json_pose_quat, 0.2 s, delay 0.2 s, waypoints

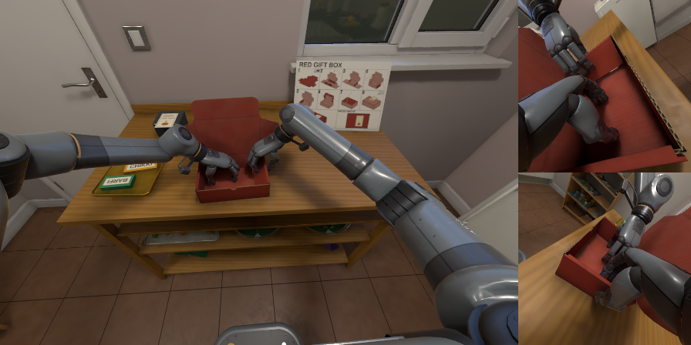R 615 -57 903, 0 4 -100, -4 100 4, 28, tips 17 27 122, 26 70 124, 6 74 124, -15 70 121. L 600 91 868, 0 0 -100, -23 97 0, 59, tips 17 -9 123, 27 -84 124, 6 -85 124, -16 -86 121. Base. Head -4 47. Camera 125 -6 1405, 68 -5 -73, -7 -100 0
{"right": {"position": [0.615, -0.057, 0.903], "rotation": [0.001, 0.021, -1.000, -0.018], "gripper": 0.028, "thumb": [0.017, 0.027, 0.122], "index": [0.026, 0.070, 0.124], "middle": [0.006, 0.074, 0.124], "ring": [-0.015, 0.070, 0.121]}, "left": {"position": [0.600, 0.091, 0.868], "rotation": [0.000, 0.117, -0.993, 0.002], "gripper": 0.059, "thumb": [0.017, -0.009, 0.123], "index": [0.027, -0.084, 0.124], "middle": [0.006, -0.085, 0.124], "ring": [-0.016, -0.086, 0.121]}, "base": [0.000, 0.000, 0.000], "head": [-0.071, 0.821]}

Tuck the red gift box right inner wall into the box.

{"right": {"position": [0.618, -0.061, 0.899], "rotation": [0.003, 0.021, -1.000, -0.003], "gripper": 0.025, "thumb": [0.017, 0.029, 0.122], "index": [0.026, 0.069, 0.124], "middle": [0.006, 0.073, 0.124], "ring": [-0.015, 0.071, 0.121]}, "left": {"position": [0.598, 0.094, 0.851], "rotation": [0.003, 0.111, -0.994, 0.005], "gripper": 0.060, "thumb": [0.017, -0.010, 0.124], "index": [0.027, -0.085, 0.125], "middle": [0.006, -0.084, 0.124]}, "base": [0.000, 0.000, -0.001]}
